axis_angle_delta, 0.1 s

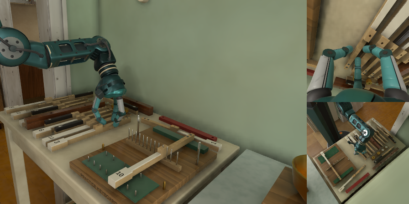R 393 -349 28, 0 1 -100, 62 79 0, 31, tips 0 -24 153, 20 12 152, -21 12 152. Base. Camera -321 -524 358, 94 5 -33, 7 -100 6

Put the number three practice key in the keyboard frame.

position: -0.2 -0.4 -0.1; rotation: -0.70 -0.71 0.03 0.2; gripper: 3.1; index: 0.0 0.0 0.0; middle: 0.0 0.0 0.1
base: 0.0 0.0 0.0
